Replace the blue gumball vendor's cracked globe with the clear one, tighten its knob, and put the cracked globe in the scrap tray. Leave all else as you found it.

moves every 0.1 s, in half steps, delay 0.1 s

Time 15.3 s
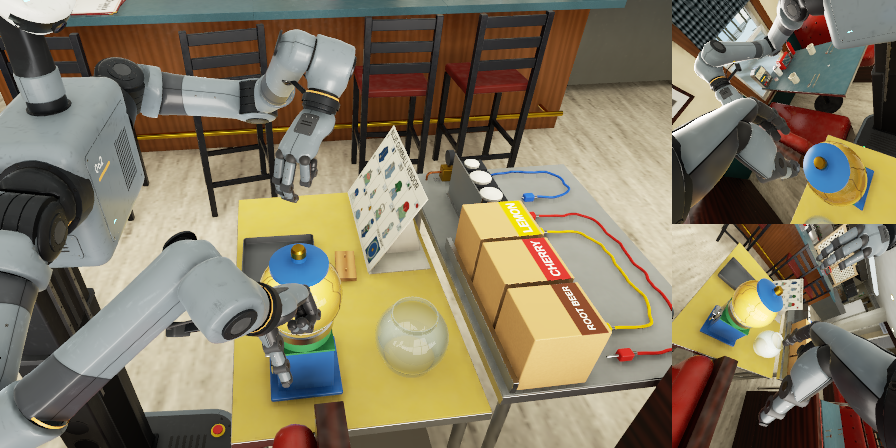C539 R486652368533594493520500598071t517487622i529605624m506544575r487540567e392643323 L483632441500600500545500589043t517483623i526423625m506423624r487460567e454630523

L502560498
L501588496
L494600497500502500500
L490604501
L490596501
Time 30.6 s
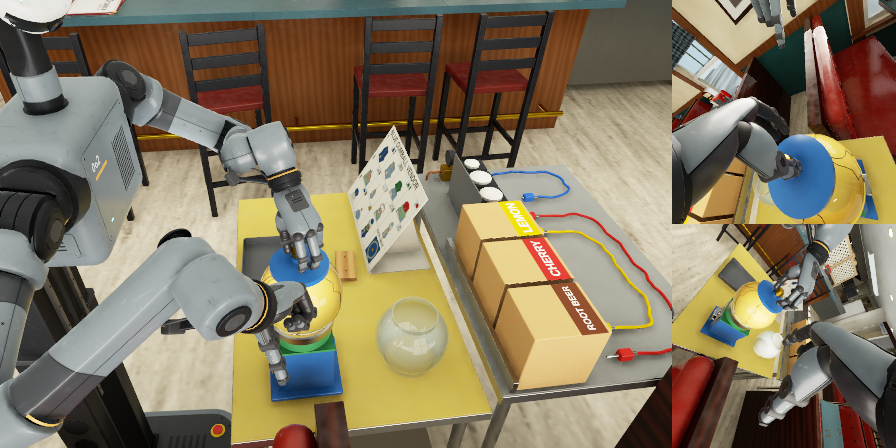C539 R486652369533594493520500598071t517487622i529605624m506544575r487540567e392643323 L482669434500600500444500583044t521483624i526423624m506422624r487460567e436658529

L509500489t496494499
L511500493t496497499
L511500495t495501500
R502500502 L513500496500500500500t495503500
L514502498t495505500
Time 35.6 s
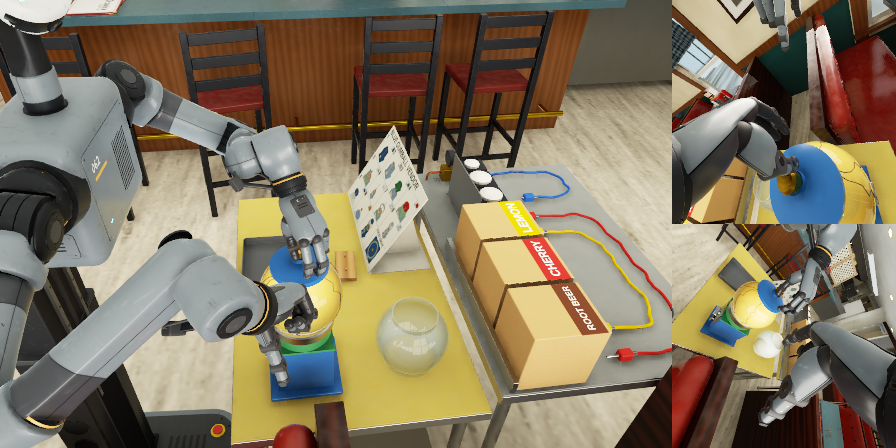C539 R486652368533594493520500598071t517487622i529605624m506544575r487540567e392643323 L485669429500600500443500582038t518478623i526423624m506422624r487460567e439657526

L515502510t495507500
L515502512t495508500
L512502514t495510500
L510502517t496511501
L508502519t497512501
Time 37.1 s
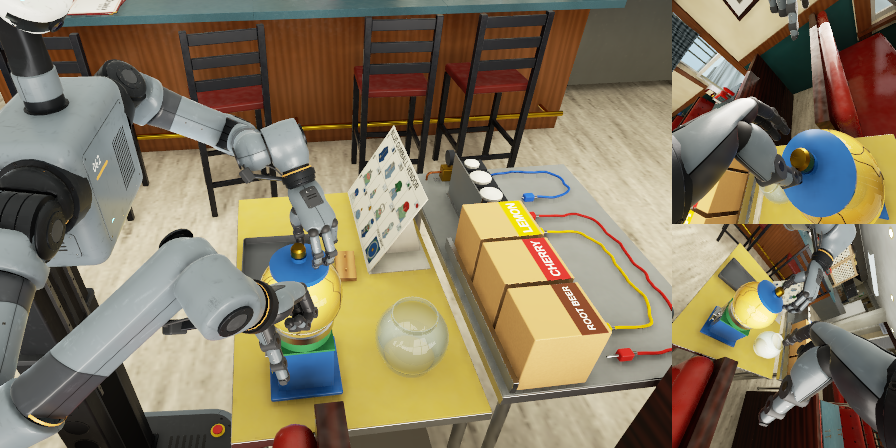C539 R486652369533594493520500598071t517487622i529605624m506544575r487540567e392643323 L489669437500600500442500582056t515496623i526423624m506422624r487460567e437656530

L488500502t503491500
L488500500t502490500
L486500496t502490500
L489500493t501490500
L491500491t500490499
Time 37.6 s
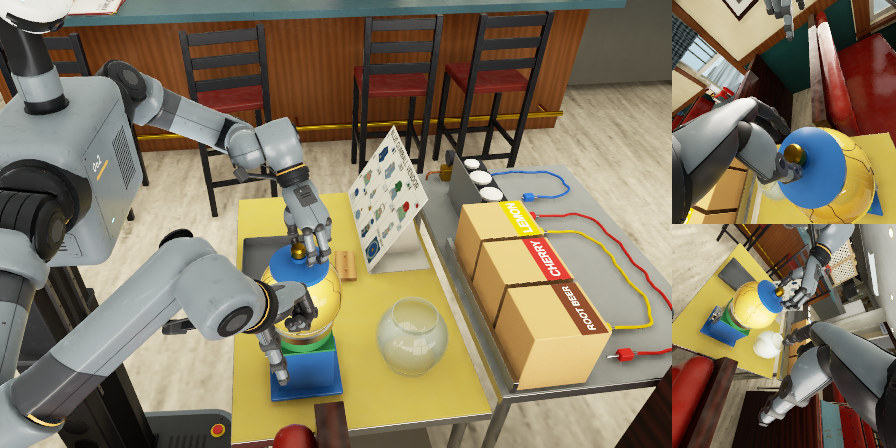C539 R486652369533594493520500598071t517487622i529605624m506544575r487540567e392643323 L486669438500600500442500582050t518490624i526423624m506422624r487460567e436657531

L491500489t500490499
L493500489t500489499
L496500487t499490499
L500500486t499490499
L502500486t498491499
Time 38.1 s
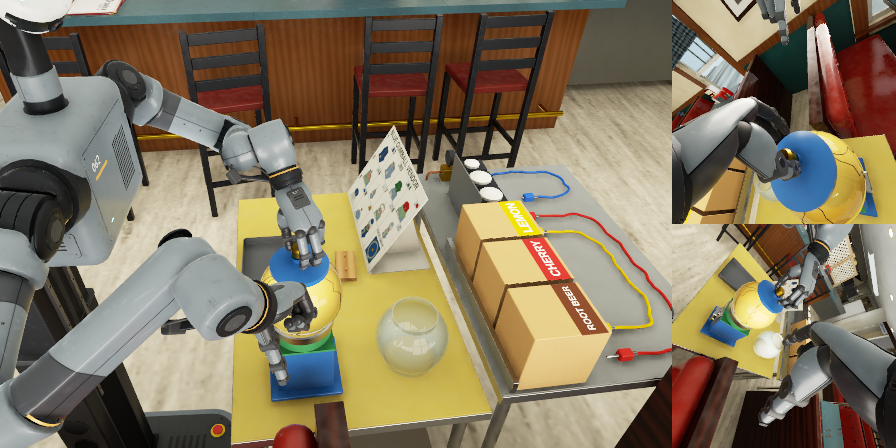C539 R486652369533594493520500598071t517487622i529605624m506544575r487540567e392643323 L482669436500600500442500582045t519484624i526423624m506422624r487460567e436658530

L504500488
Lt497494499
R504500502 L506500501t496496499
Lt495499500
Lt495502500
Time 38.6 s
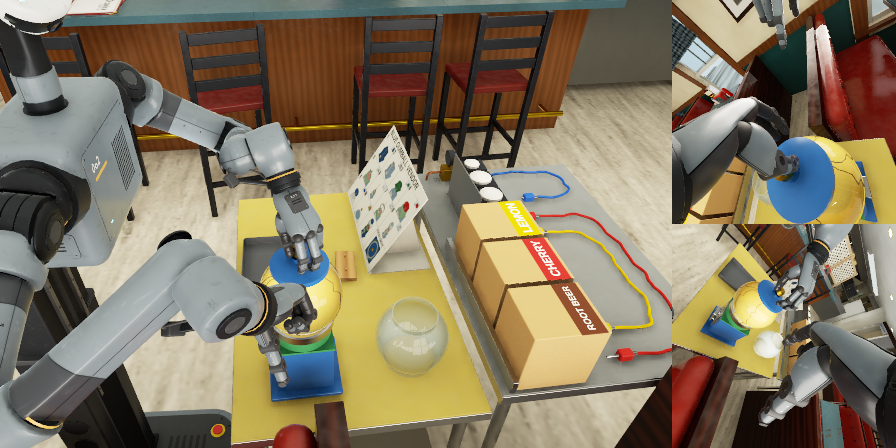C539 R486652368533594493520500598071t517487622i529605624m506544575r487540567e392643323 L482669433500600500442500582037t520476623i526423624m506422624r487460567e437658529

Lt495504500
L506500503t494506500
L508500497t494506500
L511502493t494506500
L513502494t495505500
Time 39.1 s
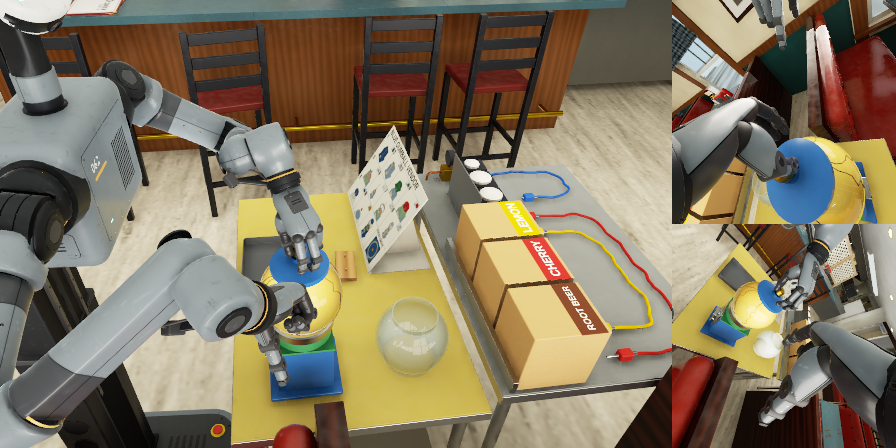C539 R486652368533594493520500598071t517487622i529605624m506544575r487540567e392643323 L482669432500600500442500582040t518480623i526423624m506422624r487460567e437658528

L513500496t495505500
L514500498
R502500500 L516500498t495503500
L518500500
L520502503
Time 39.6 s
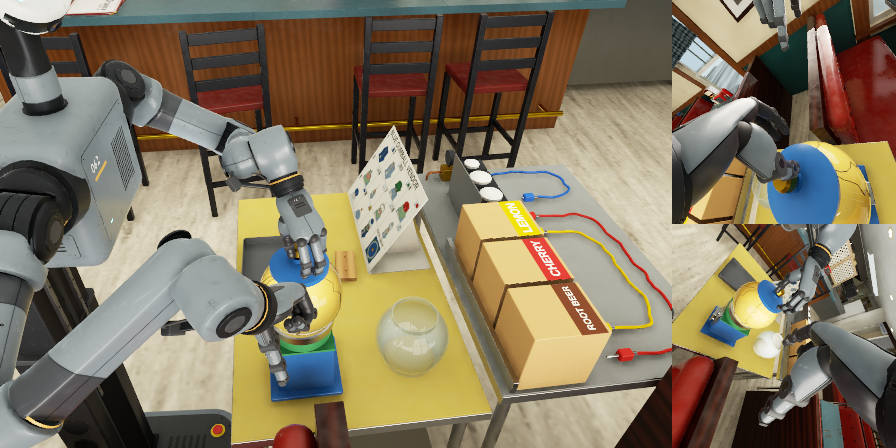C539 R486652368533594493520500598071t517487622i529605624m506544575r487540567e392643323 L484669430500600500442500581045t517484623i526423624m506422624r487460567e439657526

L521502507
L521500511500500500500t494503500
L517500512
L512502514t495507500
L508502515t497508500
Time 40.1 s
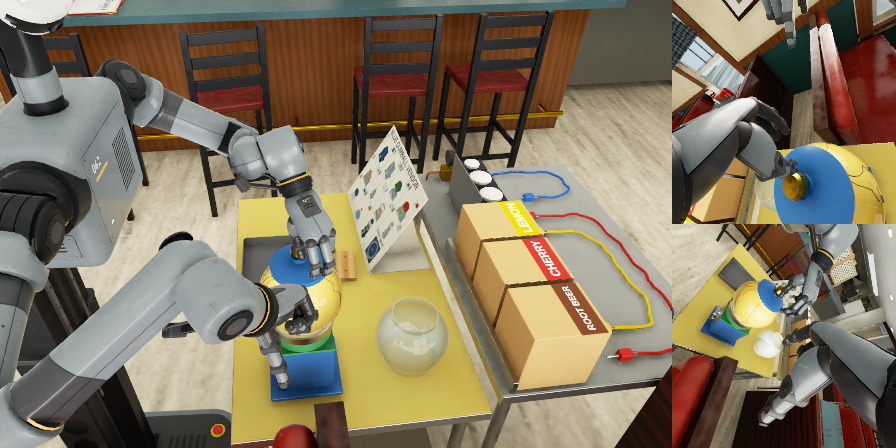C539 R486652368533594493520500598071t517487622i529605624m506544575r487540567e392643323 L488669429500600500442500581040t514479623i526423624m506422624r487460567e440656525

L506502515t499510500
L504502515t501510501
L502502516t503510501
L498502516t504510501
L494500515t505509501
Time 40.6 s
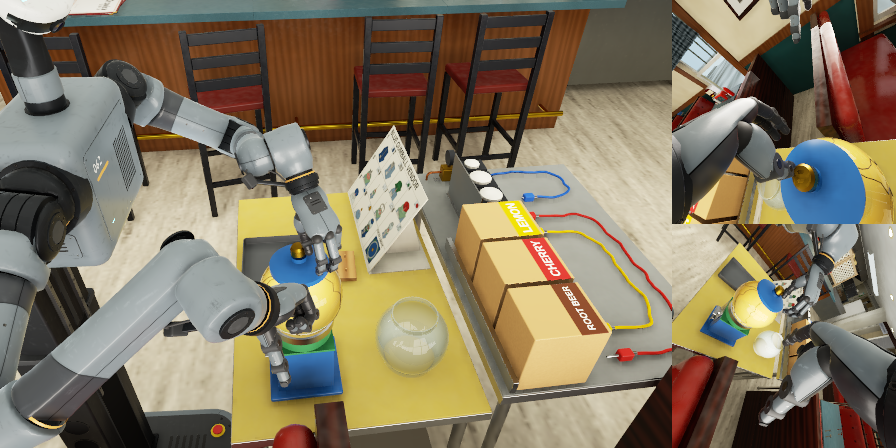C539 R487652368533594493520500598071t517487622i529605624m506544575r487540567e392643323 L491669432500600500442500581043t511482623i526423624m506422624r487460567e439656527

L492500513t506507500
L491502511t507505500
L489500509t507501500
L487500506t507498500
L487500504500498500500t506495500
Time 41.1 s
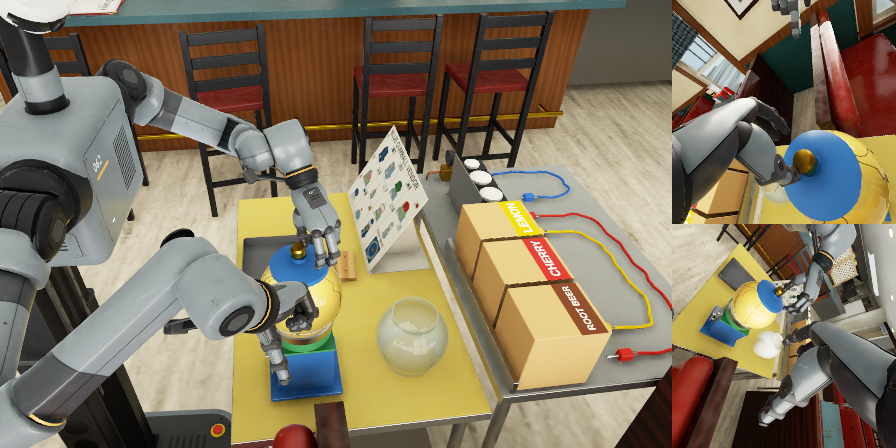C539 R486652369533594493520500598071t517487622i529605624m506544575r487540567e392643323 L490669437500600500442500581052t515492623i526423624m506422624r487460567e438656529

L488500502t505493500
L488500500t504491500
L488500498t503490500
L486498496t503489500
L486498498t502488500
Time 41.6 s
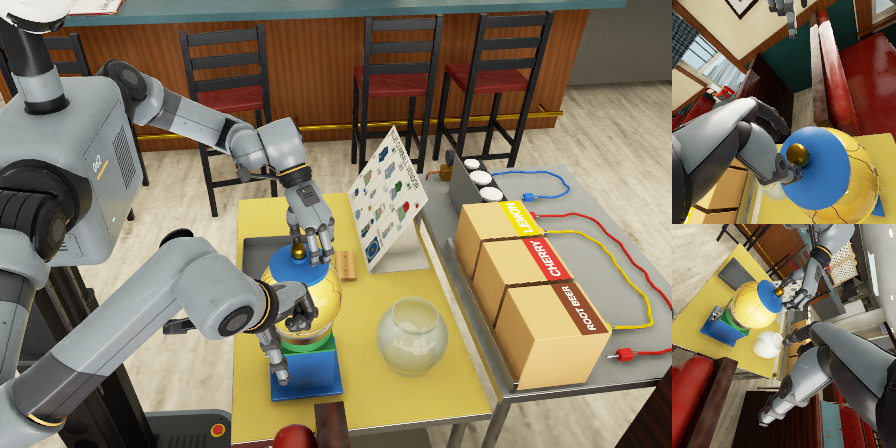C539 R486652369533594493520501598071t517487622i529605624m506544575r487540567e392643323 L487669438500600500441500581051t518490624i526423624m506422624r487460567e436657531

L484500502t502488500
L483500506t500489499
L485500510
L489500511t499495499
R500500502 L495500507t498499500
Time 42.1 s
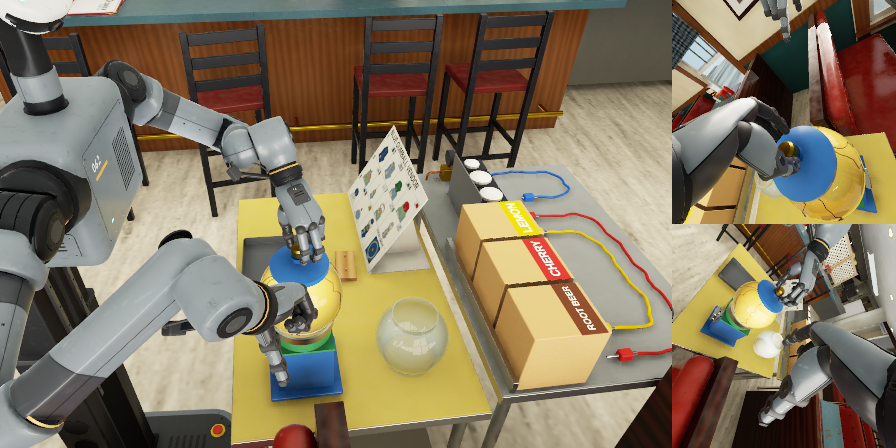C539 R486652368533594493520500598071t517487622i529605624m506544575r487540567e392643323 L482669439500600500441500581039t520479623i526423624m506422624r487460567e434658533

R500500502 Lt498504500
L500500502t498506501
Lt499502500
Lt499494500i499505500m500505500
L500498502t500488500i499511500m500511500
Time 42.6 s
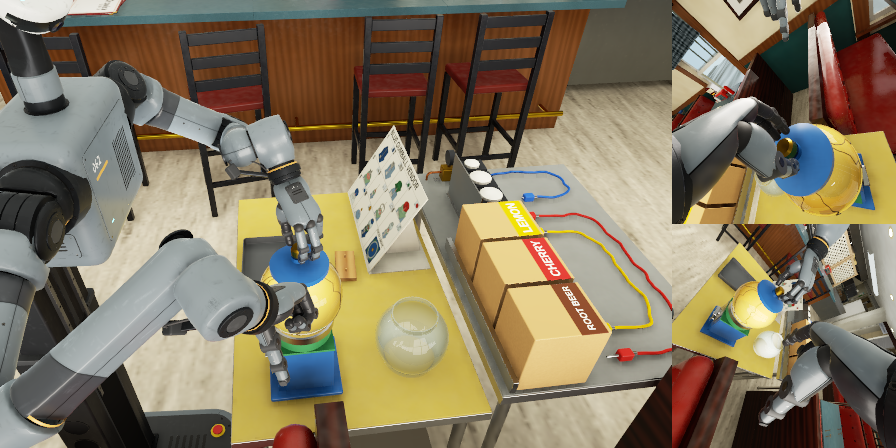C539 R486652369533594493520500598071t517487622i529605624m506544575r487540567e392643323 L482669440500600500441500581042t517481624i526423624m506422624r487460567e433658534

Lt500489500i499511500m500511500
Lt500495500i499510500m500511500
Lt500495498i500501499m500501499
Lt502480493i500506497m500506496r500500498
L500500500t504467486i499513495m500512494r500500497
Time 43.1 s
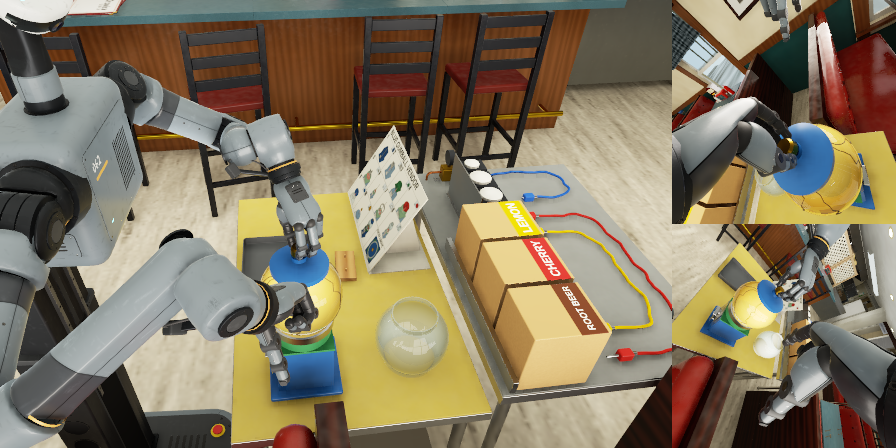C539 R486652369533594493520500598071t517487622i529605624m506544575r487540567e392643323 L482669441500600500441500581023t517473624i525434625m506433625r487460567e433658534

Lt504467486i499515495m500515494r500500497
Li499517495m500516494r500500497
Lr500500497
Lr500500497
Lt504468486r500500497
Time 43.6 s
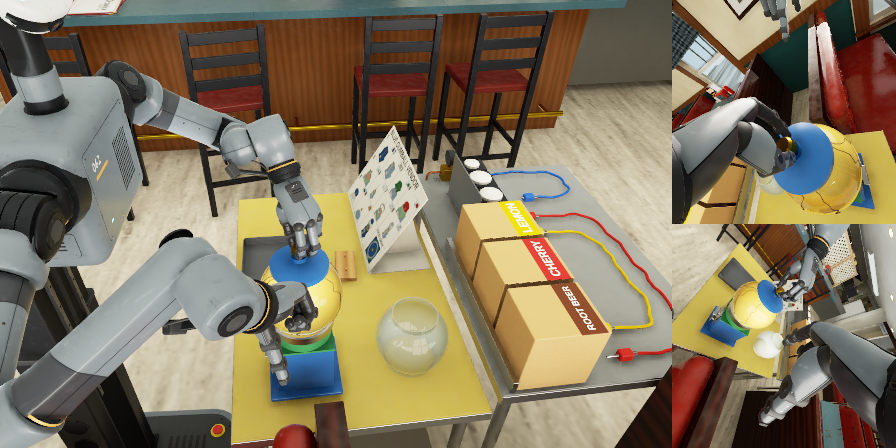C539 R486652369533594493520500598071t517487622i529605624m506544575r487540567e392643323 L482669441500600500441500581019t517469623i525434624m506433624r487460562e433658534

hold
Lr500499497
hold
hold
L500498500500496500500r500499499
